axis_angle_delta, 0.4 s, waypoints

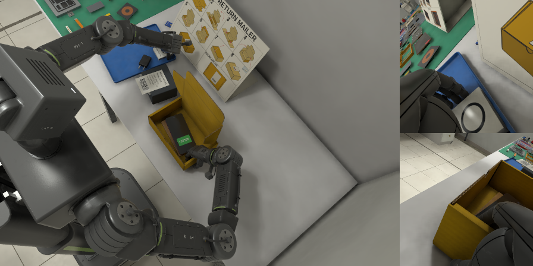R 395 -116 775, -28 -3 -96, -12 99 0, 17, tips 13 24 105, 17 54 106, 3 54 105, -11 55 102, -23 56 92. L 605 366 765, 0 1 -100, -16 -99 -1, 70, tips 13 2 104, 18 -80 106, 3 -81 105, -11 -80 102, -24 -81 89. Base. Camera 121 -323 1934, 30 23 -93, 79 -60 11

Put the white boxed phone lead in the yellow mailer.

right position: 0.0 0.0 0.0; rotation: -0.81 0.57 0.15 0.1; gripper: 1.7; thumb: 0.0 0.0 0.0; index: 0.0 0.0 0.0; middle: 0.0 -0.1 0.0; ring: 0.0 0.0 0.0; little: 0.0 0.0 0.0
left position: 0.0 0.0 -0.2; rotation: -0.98 0.21 -0.01 0.2; gripper: 4.1; thumb: 0.1 -2.0 0.0; index: 0.0 1.1 0.0; middle: 0.1 0.9 0.0; ring: 0.0 0.9 0.0; little: 0.0 1.0 0.2
